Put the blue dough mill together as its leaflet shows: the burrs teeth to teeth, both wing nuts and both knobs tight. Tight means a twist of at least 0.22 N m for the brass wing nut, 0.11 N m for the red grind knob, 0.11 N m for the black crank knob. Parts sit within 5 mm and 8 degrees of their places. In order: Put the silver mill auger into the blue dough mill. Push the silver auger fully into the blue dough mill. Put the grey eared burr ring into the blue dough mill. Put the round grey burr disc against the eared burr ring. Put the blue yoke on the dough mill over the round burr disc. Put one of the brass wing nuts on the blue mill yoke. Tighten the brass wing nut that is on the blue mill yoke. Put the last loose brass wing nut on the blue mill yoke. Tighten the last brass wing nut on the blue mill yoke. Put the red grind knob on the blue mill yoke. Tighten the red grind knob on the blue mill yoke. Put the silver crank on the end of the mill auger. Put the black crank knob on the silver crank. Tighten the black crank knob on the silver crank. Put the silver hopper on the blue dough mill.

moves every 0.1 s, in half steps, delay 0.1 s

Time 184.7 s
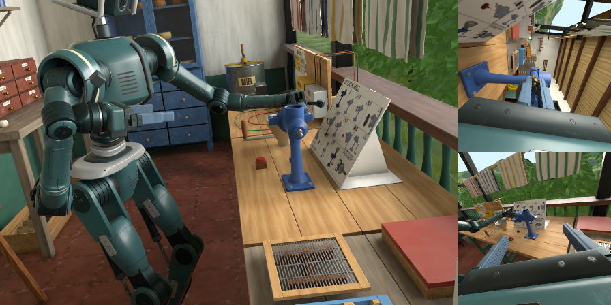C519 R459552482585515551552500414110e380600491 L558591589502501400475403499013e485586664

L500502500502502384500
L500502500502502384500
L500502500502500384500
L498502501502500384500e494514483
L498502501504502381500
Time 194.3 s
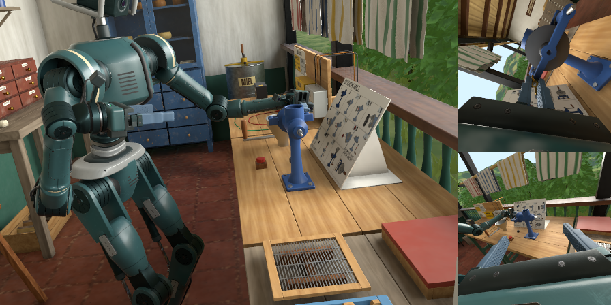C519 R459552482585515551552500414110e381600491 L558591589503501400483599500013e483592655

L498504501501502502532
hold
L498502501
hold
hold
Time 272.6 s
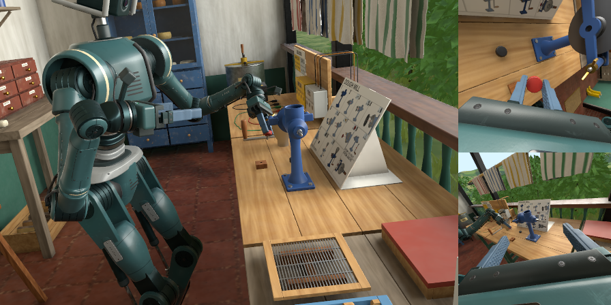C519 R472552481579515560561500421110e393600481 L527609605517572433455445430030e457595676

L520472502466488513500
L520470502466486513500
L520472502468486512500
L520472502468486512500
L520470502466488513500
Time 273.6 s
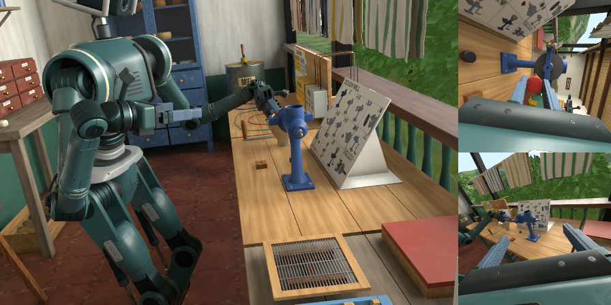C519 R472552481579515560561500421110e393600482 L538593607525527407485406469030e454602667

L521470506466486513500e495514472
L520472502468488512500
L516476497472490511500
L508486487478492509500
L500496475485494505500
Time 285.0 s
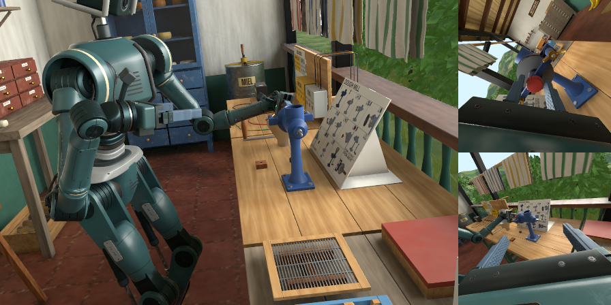C519 R472552481579515560561500421110e393600482 L543591589502501400460592500040e468601645

L500500500498498616500
L500500500498500616500
L500500500498500616500e501500504
L500500500498498618500
L500498500498498616500
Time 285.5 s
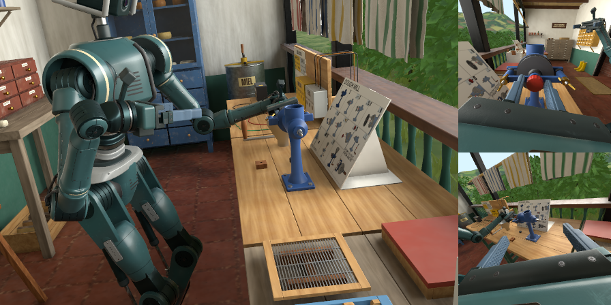C519 R472552481579515560561500421110e393600481 L543591589503501400400501497040e468601647

L500500500498500616500e500498506
L500500500498500616500
L500500500498500616500
L500500500498500616500e499498509
L500500500498498618500
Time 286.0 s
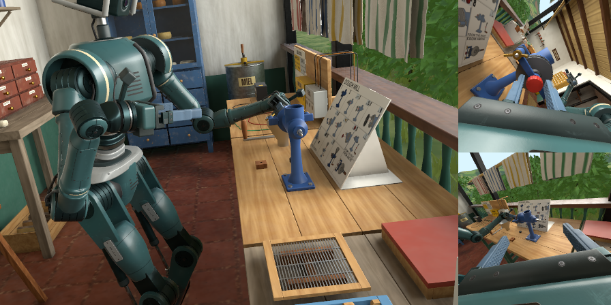C519 R472552481579515560561500421110e393600481 L543591589502501400440420498040e468601649

L500500500500500618500
L500500500499500616500e501496510
L501498502498498616500
L500500500498498616500
L500500500498500616500e501496510
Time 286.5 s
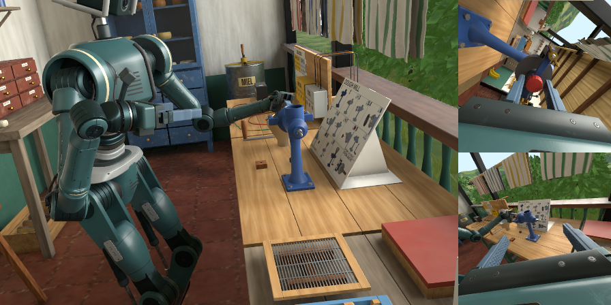C519 R472552481579515560561500421110e393600482 L543591589503501400540408500040e468600651

L500500500498500616500
L500500500498500616500
L500500500498498616500e500496515
L500500500498500616500
L500500500498500616500
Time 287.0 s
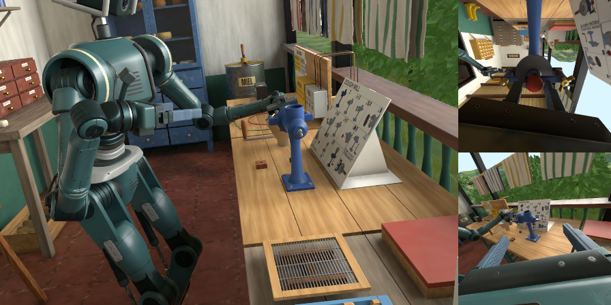C519 R472552481579515560561500421110e393600482 L543591589503501400600498503040e468598655

L501500502498500616500e502494514
L500500500498500616500
L500500500498500618500
L500498500499500609500e503492516
L501498502499500570500
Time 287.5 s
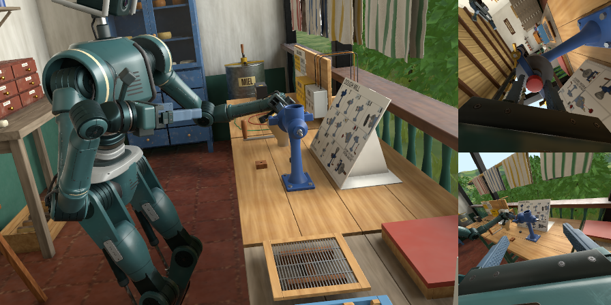C519 R472552481579515560561500421110e393600482 L543591589502501400560580502040e469597659

L500500500498500528500
hold
L499500498500500500479
hold
L500500500
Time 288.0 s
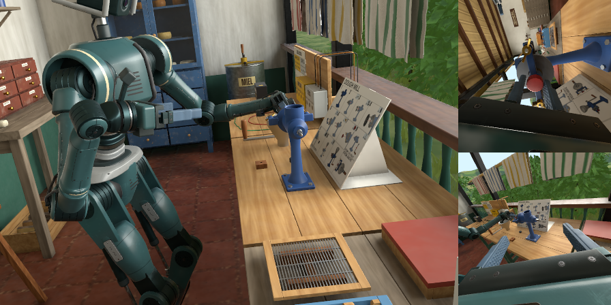C519 R472552481579515560561500421110e393600482 L543591589503501400542591502032e469596660

hold
L500500500499500492500
L500500500502500453500
L500500500501500411500
L500500500502500388500
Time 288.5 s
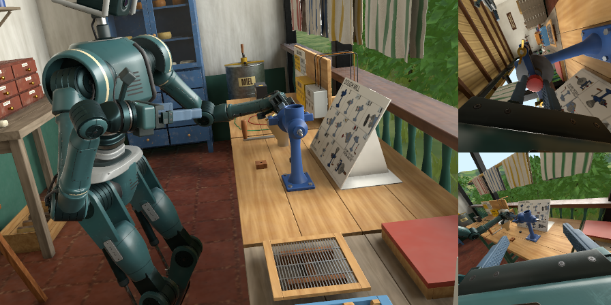C519 R472552481579515560561500421110e393600482 L543591589502501400568573502030e469597659

L500500500502500384500e498510480
L500500500502500384500
L500500500502500384500
L500502500502500384500
L502502499502500384500e500506481
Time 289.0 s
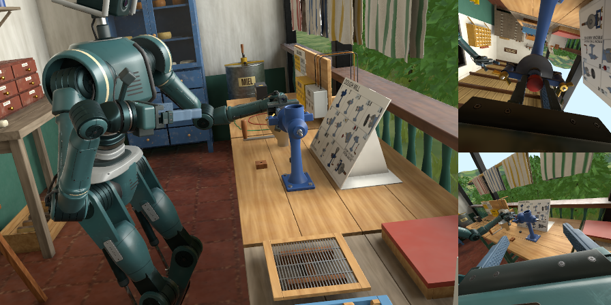C519 R472552481579515560561500421110e393600481 L543591589503500400598478503030e468599655

L503502501504500383500
L503502501504500383500
L503502501504500383500e500502485
L503500501504500383500
L503500501504500383500
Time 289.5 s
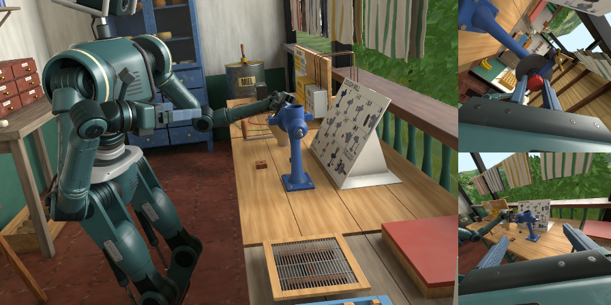C519 R472552481579515560561500421110e393600482 L543591589503500400540408501030e468600652

L503500501504500383500
L503500501504500383500e505502488
L503500501504500383500
L503498501504500383500
L503498501504500383500
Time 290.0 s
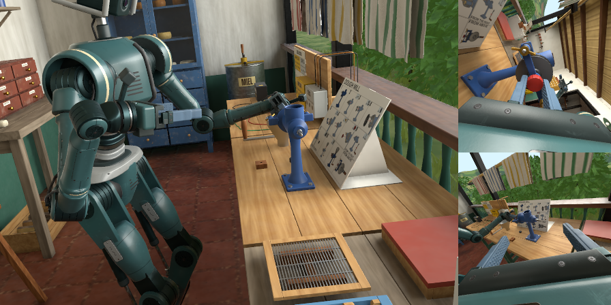C519 R472552481579515560561500421110e393600482 L543591589502500400433426499030e468601648

L503498501504498383500e501502489
L503498501502498384500
L503498501502498382500
L501498502502498382500
L501498502501500384500e499504490
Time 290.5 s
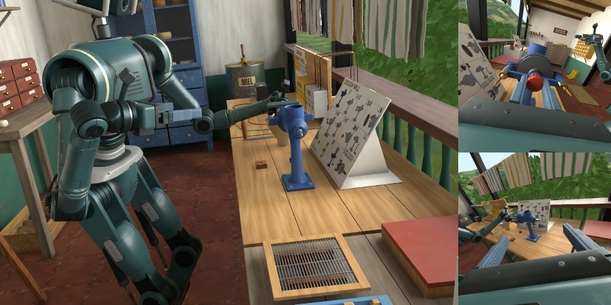C519 R472552481579515560561500421110e393600482 L543591589502501400401511498030e468601647

L501498502501500384500
L501498502500500382500
L499498503500500382500
L499498503502500382500e499500490
L499498503501502391500
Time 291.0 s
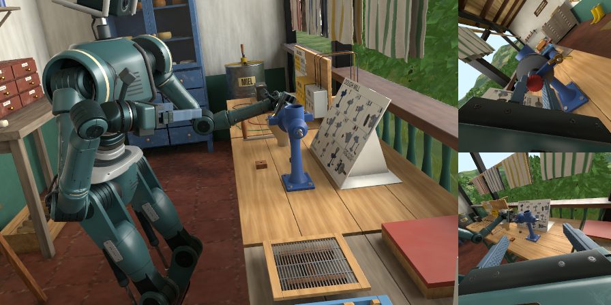C519 R472552481579515560561500421110e393600481 L543591589503501400469595500030e468601644

L499498503501502430500
L499500503500500473500
hold
hold
L499500503501500502514
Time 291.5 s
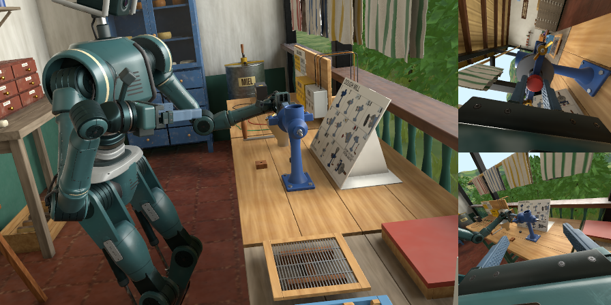C519 R472552481579515560561500421110e393600482 L543591589503501400501600501030e468601644

L499500503501500502510
hold
hold
L499502498501500508500
L499500498498500547500
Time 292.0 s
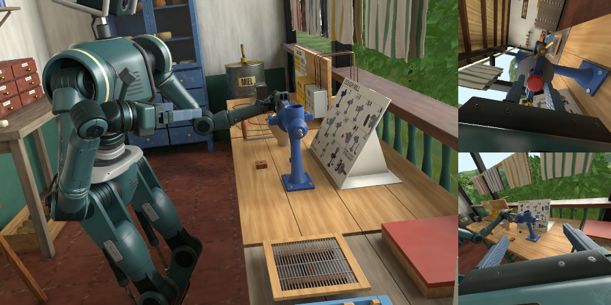C519 R472552481579515560561500421110e393600482 L543591589503501400498600501040e468601644

L500500500497500589500
L500500500498500612500e501500502
L500500500498500616500
L499500498498500616500
L500502500498500616500
